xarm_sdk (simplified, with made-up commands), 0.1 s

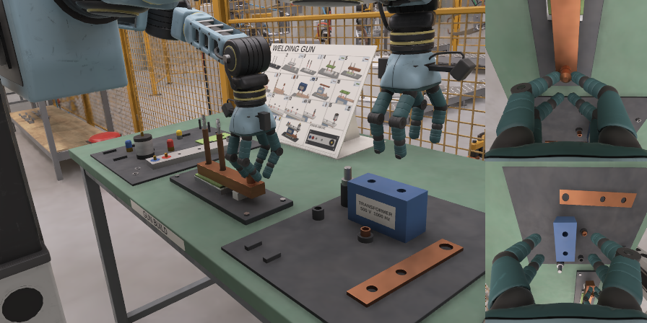R 442 -384 165, 0 0 -100, -100 -1 0, 71, tips 18 -44 131, 19 44 131, -19 44 131, -19 -44 131. L 334 -125 77, 0 0 -100, 100 0 0, 12, tips 19 13 131, 19 -15 131, -19 -11 130, -19 10 130. Base. Camera -129 -778 381, 52 79 -33, 81 -58 -9
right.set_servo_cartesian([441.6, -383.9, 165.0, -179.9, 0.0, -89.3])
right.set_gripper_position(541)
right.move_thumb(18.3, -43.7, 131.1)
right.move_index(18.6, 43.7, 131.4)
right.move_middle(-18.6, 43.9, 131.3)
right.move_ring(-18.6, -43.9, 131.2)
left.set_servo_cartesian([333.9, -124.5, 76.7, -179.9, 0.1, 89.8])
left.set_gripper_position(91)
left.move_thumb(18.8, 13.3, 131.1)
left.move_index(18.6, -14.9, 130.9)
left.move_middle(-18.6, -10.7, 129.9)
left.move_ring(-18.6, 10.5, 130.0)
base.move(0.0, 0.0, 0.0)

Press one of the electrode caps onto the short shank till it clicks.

right.set_gripper_position(545)
right.move_thumb(18.4, -43.9, 131.1)
right.move_index(18.6, 44.0, 131.4)
right.move_middle(-18.6, 44.5, 130.9)
right.move_ring(-18.6, -44.5, 131.1)
left.set_servo_cartesian([334.0, -124.6, 79.1, -179.9, 0.1, 89.8])
left.set_gripper_position(0)
left.move_thumb(18.8, 1.3, 126.1)
left.move_index(18.6, 2.2, 123.9)
left.move_middle(-18.6, 1.3, 123.9)
left.move_ring(-18.6, -1.5, 124.0)
base.move(0.0, -0.1, 0.0)
